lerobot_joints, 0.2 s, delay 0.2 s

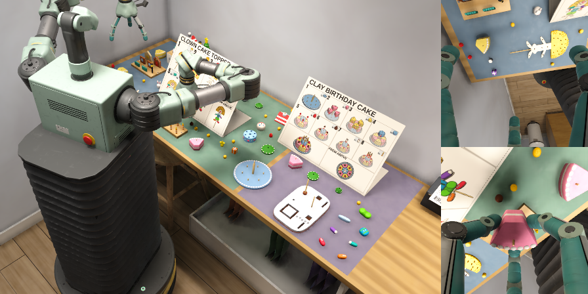R joints 90 41 -98 123 -125 100 59, 409 -166 882, 0 1 -100, -99 15 0, 37, tips 0 -27 146, 22 13 146, -22 13 146. L joints 107 31 -93 75 -120 123 -88, 577 206 1061, 0 0 -100, 0 -100 0, 142, tips 0 82 147, 71 -41 147, -71 -41 147. Torso joints 330. Base. Camera -851 -834 2018, 68 27 -68, 41 -91 4
{"right_j1.pos": 90.4, "right_j2.pos": 41.4, "right_j3.pos": -97.5, "right_j4.pos": 122.9, "right_j5.pos": -125.0, "right_j6.pos": 100.4, "right_j7.pos": 59.3, "right_grip.pos": 26, "right_thumb_x.pos": 0.0, "right_thumb_y.pos": -27.4, "right_thumb_z.pos": 146.3, "right_index_x.pos": 22.4, "right_index_y.pos": 12.9, "right_index_z.pos": 146.2, "right_middle_x.pos": -22.5, "right_middle_y.pos": 12.7, "right_middle_z.pos": 146.2, "left_j1.pos": 107.1, "left_j2.pos": 30.7, "left_j3.pos": -93.2, "left_j4.pos": 74.6, "left_j5.pos": -120.0, "left_j6.pos": 122.9, "left_j7.pos": -88.0, "left_grip.pos": 100, "left_thumb_x.pos": 0.0, "left_thumb_y.pos": 82.0, "left_thumb_z.pos": 146.6, "left_index_x.pos": 71.1, "left_index_y.pos": -41.1, "left_index_z.pos": 146.5, "left_middle_x.pos": -71.1, "left_middle_y.pos": -41.1, "left_middle_z.pos": 146.5, "t1.pos": 330.0, "forward.pos": 0.0, "left.pos": 0.0, "turn_left.pos": 0.0}

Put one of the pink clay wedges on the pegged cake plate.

{"right_j1.pos": 96.4, "right_j2.pos": 57.4, "right_j3.pos": -103.4, "right_j4.pos": 123.9, "right_j5.pos": -121.3, "right_j6.pos": 97.5, "right_j7.pos": 24.0, "right_grip.pos": 15, "right_thumb_x.pos": 0.0, "right_thumb_y.pos": -17.6, "right_thumb_z.pos": 142.4, "right_index_x.pos": 10.7, "right_index_y.pos": 6.0, "right_index_z.pos": 140.6, "right_middle_x.pos": -10.4, "right_middle_y.pos": 5.8, "right_middle_z.pos": 141.2, "left_j1.pos": 107.1, "left_j2.pos": 30.6, "left_j3.pos": -93.3, "left_j4.pos": 74.5, "left_j5.pos": -120.0, "left_j6.pos": 122.9, "left_j7.pos": -88.1, "left_grip.pos": 100, "left_thumb_x.pos": 0.0, "left_thumb_y.pos": 82.0, "left_thumb_z.pos": 146.6, "left_index_x.pos": 71.1, "left_index_y.pos": -41.1, "left_index_z.pos": 146.5, "left_middle_x.pos": -71.1, "left_middle_y.pos": -41.1, "left_middle_z.pos": 146.5, "t1.pos": 330.0, "forward.pos": -0.1, "left.pos": 0.1, "turn_left.pos": 0.0}
